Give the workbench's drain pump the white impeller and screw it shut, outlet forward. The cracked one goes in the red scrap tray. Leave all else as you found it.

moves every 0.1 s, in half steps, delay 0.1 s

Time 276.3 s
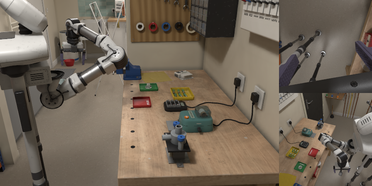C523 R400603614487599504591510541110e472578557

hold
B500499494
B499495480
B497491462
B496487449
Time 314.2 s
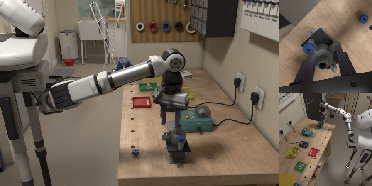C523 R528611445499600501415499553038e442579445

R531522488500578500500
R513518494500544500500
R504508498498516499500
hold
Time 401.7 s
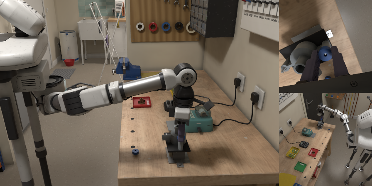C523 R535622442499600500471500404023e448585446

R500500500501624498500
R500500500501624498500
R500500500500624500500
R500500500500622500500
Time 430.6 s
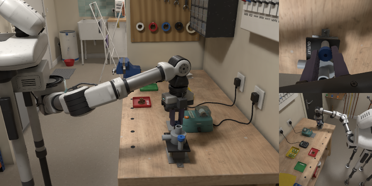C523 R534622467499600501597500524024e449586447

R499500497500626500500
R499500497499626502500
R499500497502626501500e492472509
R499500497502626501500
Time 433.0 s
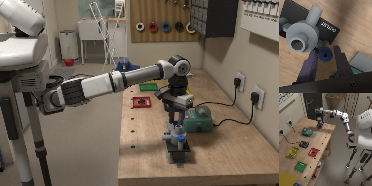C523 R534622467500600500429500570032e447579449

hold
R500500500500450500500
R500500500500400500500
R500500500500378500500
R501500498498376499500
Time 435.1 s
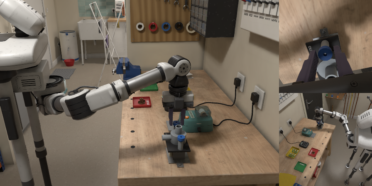C523 R534622467500600500599500513032e450589446

R500500500500376500500e499492502
R500498500500376500500
R500498500500376500500
R500502500500384500486
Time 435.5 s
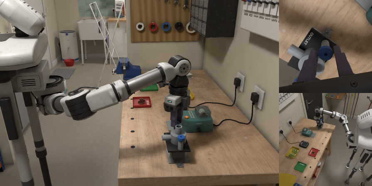C523 R534622467499600501552500586032e451589446

R500502500500426500500
R500500500498472499500
hold
R500500500500500500500
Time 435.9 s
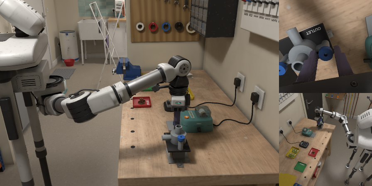C523 R534622467500600500510500600026e451591446

hold
R498500499500508500500
R498500499500550500500e493484500
R498500499502596501490
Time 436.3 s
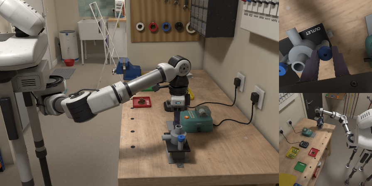C523 R534622467500600500515500599025e451591446

R500500500502620501500
R500500500502624501500
R500500500502624501500
R500500500500624500500
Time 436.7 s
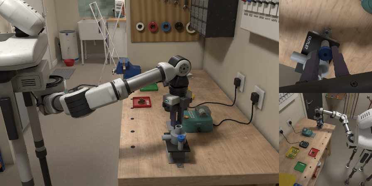C523 R534622467499600500584500554025e450587446

R500500500500624500500
R500500500500624500500
R500500500500624500500
R502500501500624500500
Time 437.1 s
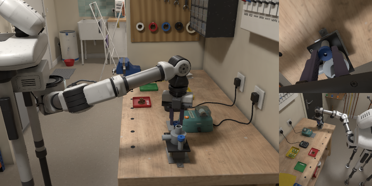C523 R534622467499600500595501467025e449584447

R502500501502624501500
R503500499502624501500
R503500499500624500500e497488505
R503500499500624500500e499498502
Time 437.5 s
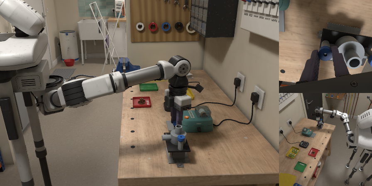C523 R534622467499600500533501406025e448580449

R503500499501624498500
R503500499501624498500e501502498
R503500499500624500500
R503500499500624500500e500500500
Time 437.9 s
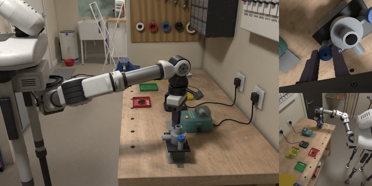C523 R534622467499600500447500415025e447579449

R503500499501624498500e499504497
R501500498500624500500
R502500497500624500500e498504499
R501500498500624500500e504508498
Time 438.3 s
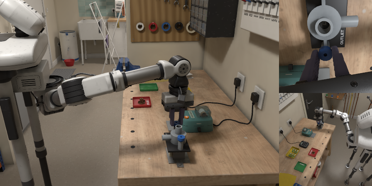C523 R534622467499600500401499489025e447578449

R501500498500624500500
R501500498500614500510
R501500498500574500508
hold
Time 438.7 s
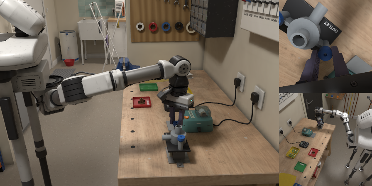C523 R534622467499600500425499566025e447577450

hold
hold
hold
hold
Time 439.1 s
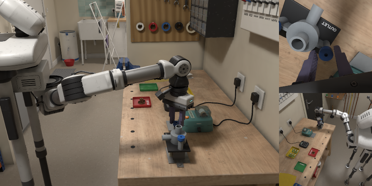C523 R534622467499600500428499570033e447576450

hold
R500500500500450500500
R500500500500402500500
R500500500500380500500
R500500500500376500500
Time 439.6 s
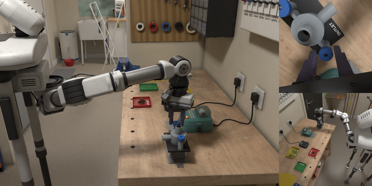C523 R534622467499600500405499532033e447578449

R500500500500376500500
R500500500501376498500
R500500500500376500500
R498500499498376499500
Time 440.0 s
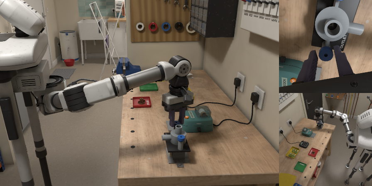C523 R534622467499600501416500445033e449583447

R500500500498378499500
R500500500500378500500
R500500500500376500500
R500500500500376500500
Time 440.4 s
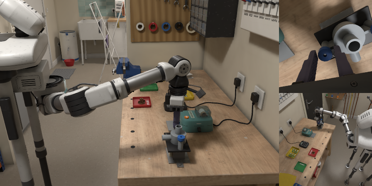C523 R534622467499600500490500400033e450587447

R500500500500376500500
R500500500500376500500
R500500500500376500500e497496501
R500500500501376498500
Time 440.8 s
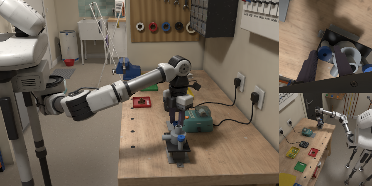C523 R534622467499600500572501431033e451590446

R500500500499378497500
R500502500498376499500e501506498
R500500500497376501500e498490503
R499498502500376500500
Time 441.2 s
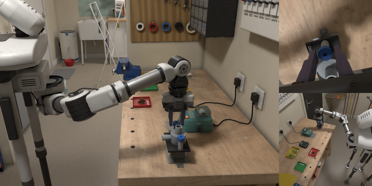C523 R534622467500600500599500513033e451590446

R500500500500378500500
R500502500500376500500
R500500500500376500500e497490501
R500500500500384500486
